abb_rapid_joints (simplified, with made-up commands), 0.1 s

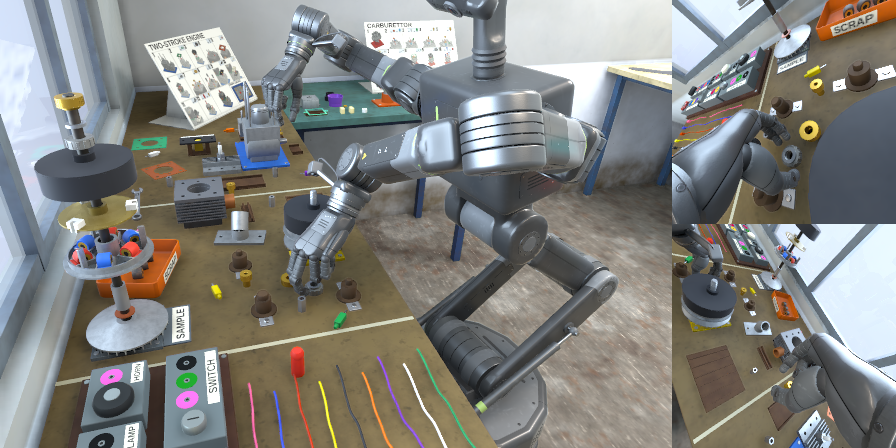R joints 148 83 -106 130 -81 75 -155, 394 -282 205, 0 0 -100, 91 42 0, 11, tips 15 28 124, 15 65 125, 6 43 74, -10 40 66, -21 39 59. L joints 124 25 -122 119 63 -76 119, 493 99 24, 0 0 -100, -94 -34 0, 44, tips 15 -17 124, 24 -77 125, 6 -76 125, -10 -40 66, -22 -39 60. Torso joints 164. Base. Camera 779 758 555, -39 -78 -50, -90 44 1
T_ROB_R: MoveAbsJ [148.2,82.8,-106.3,129.9,-80.8,75.3,-154.9], v10, fine, tool0;
T_ROB_R: g_MoveTo 10.9;
T_ROB_R: Set_thumb [15.0,28.3,124.2];
T_ROB_R: Set_index [15.2,65.3,125.4];
T_ROB_R: Set_middle [6.3,43.1,74.4];
T_ROB_R: Set_ring [-10.0,39.8,65.8];
T_ROB_R: Set_little [-21.1,38.7,59.4];
T_ROB_L: MoveAbsJ [123.6,24.8,-121.6,118.7,62.6,-76.5,119.2], v10, fine, tool0;
T_ROB_L: g_MoveTo 44.4;
T_ROB_L: Set_thumb [14.7,-17.1,124.0];
T_ROB_L: Set_index [24.0,-76.7,125.3];
T_ROB_L: Set_middle [6.1,-76.3,124.9];
T_ROB_L: Set_ring [-9.8,-40.4,65.9];
T_ROB_L: Set_little [-21.7,-38.9,59.9];
Set_torso [164.0];
Set_base [0.0,0.0,0.0];

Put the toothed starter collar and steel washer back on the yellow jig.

T_ROB_R: g_MoveTo 11.2;
T_ROB_R: Set_thumb [15.0,28.1,124.2];
T_ROB_R: Set_index [15.0,65.0,125.3];
T_ROB_R: Set_middle [6.2,43.1,74.5];
T_ROB_R: Set_ring [-10.1,39.9,65.9];
T_ROB_R: Set_little [-20.7,38.7,59.3];
T_ROB_L: MoveAbsJ [122.6,24.6,-122.0,118.6,61.2,-76.4,120.0], v60, fine, tool0;
T_ROB_L: g_MoveTo 41.1;
T_ROB_L: Set_thumb [14.7,-20.1,124.0];
T_ROB_L: Set_index [24.0,-73.7,125.3];
T_ROB_L: Set_middle [6.1,-74.3,124.9];
T_ROB_L: Set_ring [-9.9,-40.4,65.4];
T_ROB_L: Set_little [-21.5,-39.0,60.0];
